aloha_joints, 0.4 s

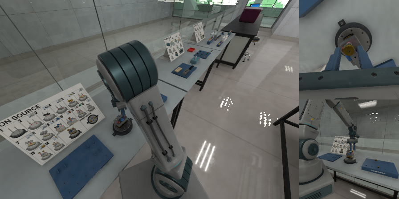R joints -40 19 -28 117 12 46 92, 471 118 146, 1 -1 -100, -100 -5 -1, 35. Torso joints 535. Base. Camera -1 120 699, 65 -26 -71, -37 -93 0
[-0.703, 0.338, -0.493, 2.040, 0.209, 0.808, 1.614, 0.32, 0.535, 0.000, 0.000, 0.000]

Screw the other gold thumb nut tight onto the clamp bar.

[-0.546, 0.304, -0.312, 2.035, 0.127, 0.811, 0.842, 0.32, 0.535, 0.000, 0.000, 0.000]
